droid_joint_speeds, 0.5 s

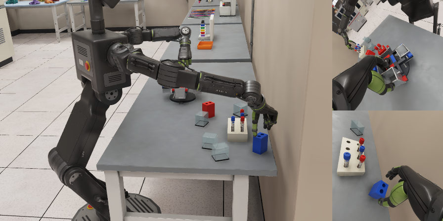R joints 110 90 -126 54 133 -55 -62, 382 -689 946, 0 0 -100, 98 20 0, 69, tips 15 5 124, 23 89 125, 6 89 125, -10 40 67, -21 39 59. L joints 84 15 -82 44 118 -96 -102, 544 81 986, 3 -3 -100, 67 74 0, 40, tips 14 -19 124, 24 -74 125, 6 -74 126, -10 -43 56, -22 -42 51. Torso joints 454. Base. Camera -639 -1641 1606, 48 79 -38, 84 -54 -5

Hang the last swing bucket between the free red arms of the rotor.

[0.00, 0.00, 0.00, 0.00, 0.01, 0.00, 0.00, 0.28, 0.000, 0.000, 0.000, 0.000, 0.000, 0.000, 0.000, 0.000, 0.000, 0.000, 0.000, 0.000, 0.000, 0.000, 0.000, -0.11, -0.07, 0.00, -0.14, -0.07, 0.04, -0.12, 0.73, 0.000, 0.000, 0.000, 0.000, 0.000, 0.000, 0.000, 0.000, 0.000, 0.000, 0.000, 0.000, 0.000, 0.000, 0.000, 0.000, 0.000, 0.000, 0.000]
